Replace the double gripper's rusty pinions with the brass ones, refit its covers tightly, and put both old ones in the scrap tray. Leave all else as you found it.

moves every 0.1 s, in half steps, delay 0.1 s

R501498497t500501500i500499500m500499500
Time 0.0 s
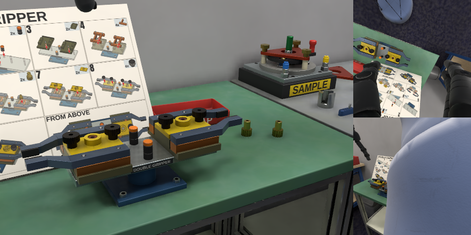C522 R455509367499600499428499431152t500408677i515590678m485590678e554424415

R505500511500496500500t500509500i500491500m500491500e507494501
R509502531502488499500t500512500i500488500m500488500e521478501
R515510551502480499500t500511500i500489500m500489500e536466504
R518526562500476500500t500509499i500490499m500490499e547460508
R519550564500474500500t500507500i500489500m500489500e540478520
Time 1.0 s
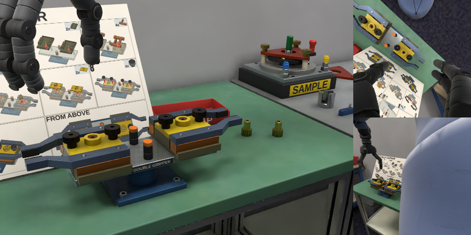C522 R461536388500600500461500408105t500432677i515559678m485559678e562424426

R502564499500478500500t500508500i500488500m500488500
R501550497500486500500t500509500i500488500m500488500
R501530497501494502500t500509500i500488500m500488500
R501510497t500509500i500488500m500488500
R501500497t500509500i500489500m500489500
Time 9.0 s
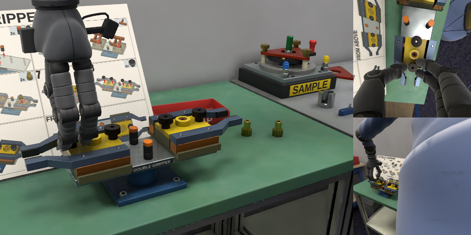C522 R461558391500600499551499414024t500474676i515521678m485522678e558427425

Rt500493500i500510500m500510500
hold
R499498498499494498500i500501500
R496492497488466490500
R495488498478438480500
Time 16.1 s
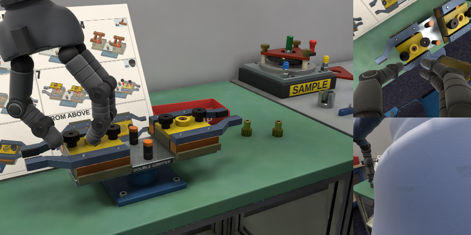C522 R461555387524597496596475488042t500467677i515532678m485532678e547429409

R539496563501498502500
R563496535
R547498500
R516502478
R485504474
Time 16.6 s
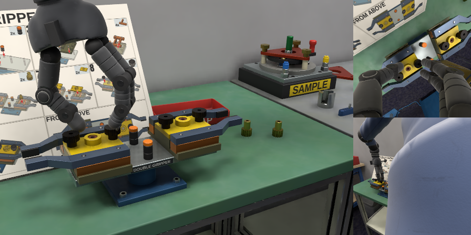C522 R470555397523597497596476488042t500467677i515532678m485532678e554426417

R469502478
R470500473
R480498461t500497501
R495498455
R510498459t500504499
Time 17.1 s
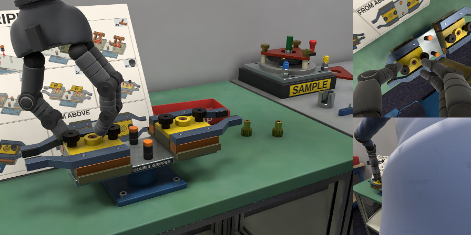C522 R464555392524597497596476487046t500463677i515532678m485532678e549428412

R522498469
R530498476t500507498
R521496476t500508498
R501494475t500508499
R467496497t500503500e477510469
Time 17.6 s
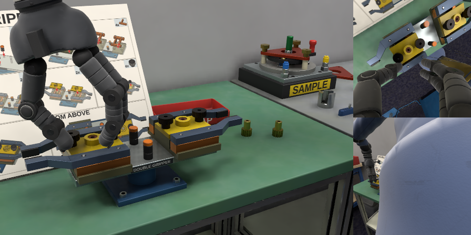C522 R468555383524597497596476488041t500468676i515532678m485532678e550427412

R447498529t500499501
R465498558
R500498574t500498500
R539496563
R563496535t500499500
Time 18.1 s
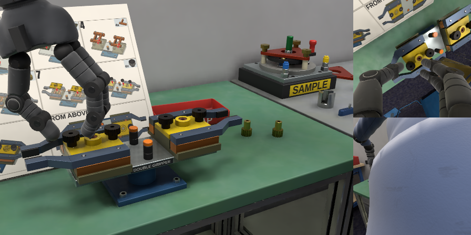C522 R461555393525597497596475488041t500468677i515532678m485532678e548429410

R549498500
R516502478
R485504474
R467502479
R470500473
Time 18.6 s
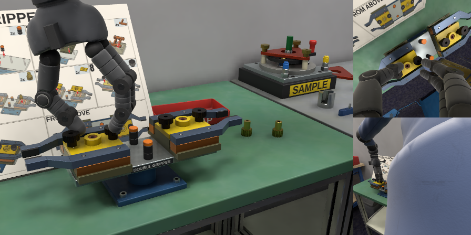C522 R468555395524597497596476488040t500469676i515532678m485532678e551427415

R480498461t500498500
R496498457
R510498459
R524498468t500506499
R530498476t500507499
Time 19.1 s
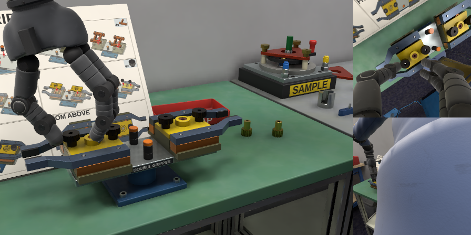C522 R464555387524597497596476488047t500462677i515532678m485532678e549428411

R521496476t500508499
R499494476t500508499
R467494497t500503500
R447498529t500499500
R465500558t500497500e486510489
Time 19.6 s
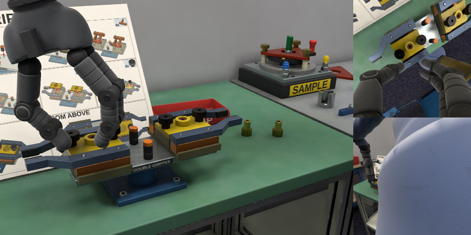C522 R463554384524597497596476488039t500470676i515532678m485532678e547429409

R500500574
R541494562
R563496535
R548498502
R516502478
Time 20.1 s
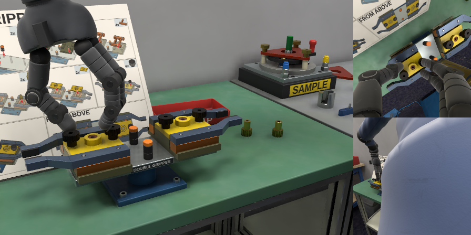C522 R469555398524597497596476488042t500467676i515532678m485532678e554426417

R484502472
R469502478
R470500473
R481498463t500498501
R496498457
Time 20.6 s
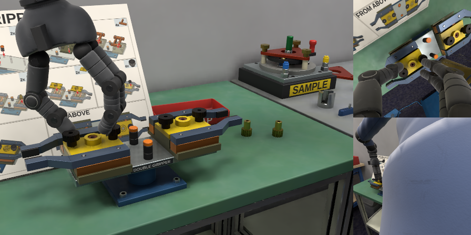C522 R464555393524597497596476487045t500464677i515532678m485532678e549428412

R510498459t500504500
R522498469t500506499
R528498476t500507499
R521496476t500508499
R507494474t500508499
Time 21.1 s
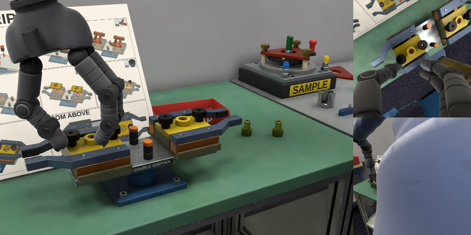C522 R468555384524597497596476488044t500465677i515532678m485532678e550427412

R498494479t500502499
Rt500499500
Rt500497500
hold
hold
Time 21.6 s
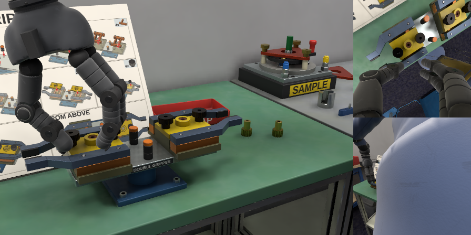C522 R467555381524597497596476488041t500468676i515532678m485532678e550427411

hold
R472498516
R448498538500502500500
R463500559
R499500572
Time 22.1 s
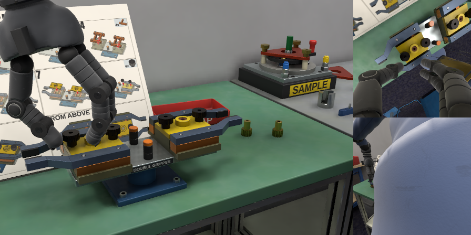C522 R461555387524597496596475488042t500467676i515532678m485532678e546430409

R541496562e533484537
R563494535e544478543
R547498500
R516502478
R485504474
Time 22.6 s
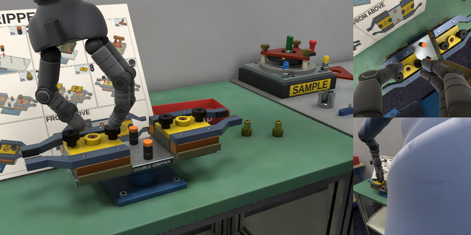C522 R470555396523597496596476488042t500467676i515532678m485532678e554426417

R467502479
R468498473
R481498463t500498501
R496498457
R510498459
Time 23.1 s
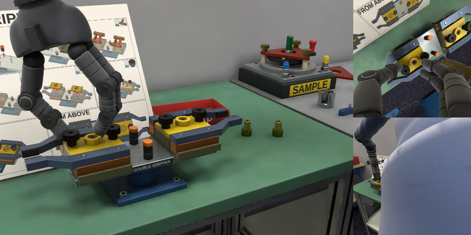C522 R464555391524597497596476487046t500463677i515532678m485532678e549428411

R524500468t500506499
R530500476t500507499
R521496476t500508498
R502492477t500508498
R468494498t500503499
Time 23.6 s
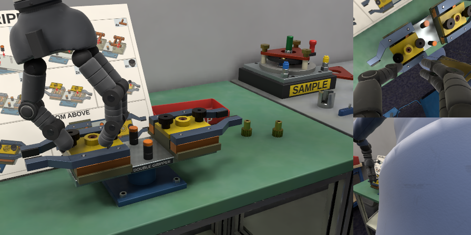C522 R468555383524597497596476488041t500468676i515532678m485532678e550427412

R447498529t500499500
R463500559t500497501
R499500572
R541496562
R563496535
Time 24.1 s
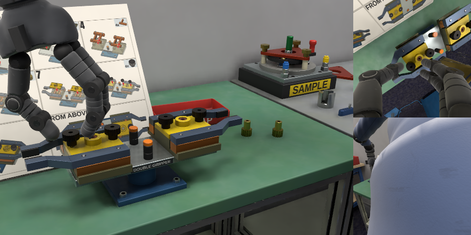C522 R462555395524597496596475487042t500467677i515532678m485532678e550428413

R548498502
R514502479
R485502474
R469502480
R470500473e472510467
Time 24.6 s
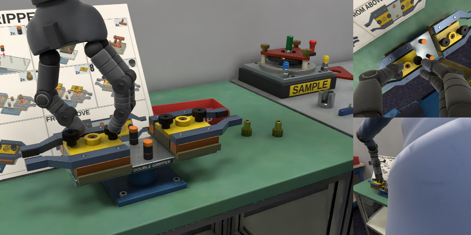C522 R468555395524597497596476487041t500468676i515532678m485532678e551428415

R481498463
R495498455
R509498457
R523498470t500506499
R529498478t500506499
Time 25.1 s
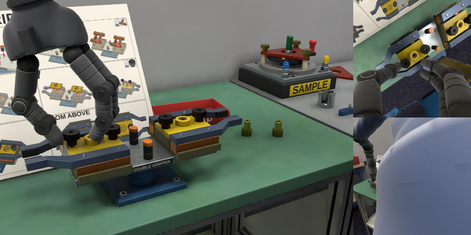C522 R465555386524597497596476487046t500463677i515532678m485532678e550427411

R519496477t500507499
R500494478t500505499
R469496496t500501500
R447498527t500498500
R465498558
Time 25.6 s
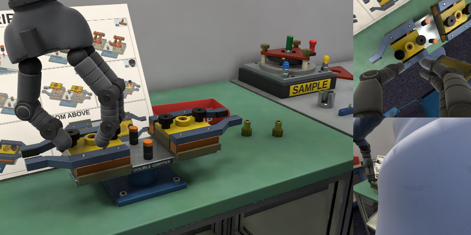C522 R463555384524597497596476488040t500469676i515532678m485532678e547429408

R502498573
R541496562
R564496537
R547498500
R516502478
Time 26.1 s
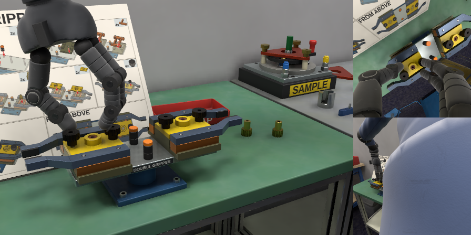C522 R469555398524597496596476487042t500467676i515532678m485532678e554426418

R484504472
R467502479
R469500475
R482500464
R497500459t500500501
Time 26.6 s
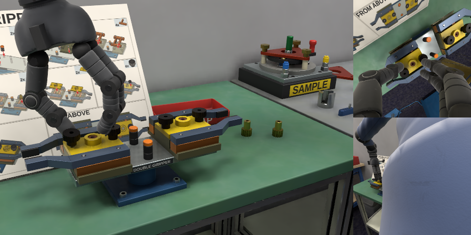C522 R464555393524597497596476487044t500465677i515532678m485532678e549428413

R510500461t500502500
R523498470t500504500e504494500
R531498477t500506499
R521494476t500506499
R502494477t500505499
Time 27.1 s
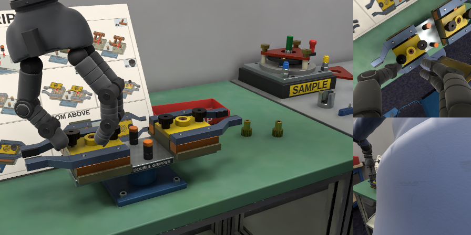C522 R468555384524597497596476488043t500466677i515532678m485532678e551427412

R468496498t500501500
R446498526t500499500
R459498539
R486500539501506502500
R503500528504538507500
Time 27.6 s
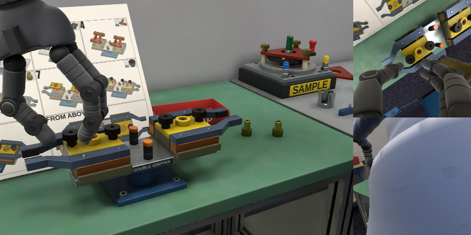C522 R459555388524597496596475487041t500468677i515532678m485532678e546429409

R508500512506572512500
R507500505508588516500
R505498502509588513500e535540599
R504496498506562508500
R502498495502524504500
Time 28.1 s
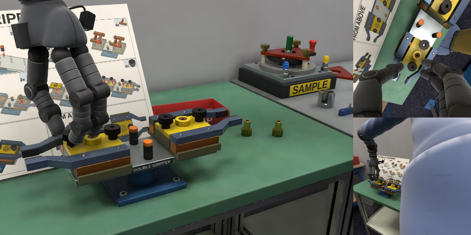C522 R460555392509599491569487429042t500467677i515532678m485532678e555438433

hold
R501498497500500500500
hold
R501498497500502500500t500502500i500497500m500497500
R501500497503530501500t500505500i500495500m500495500
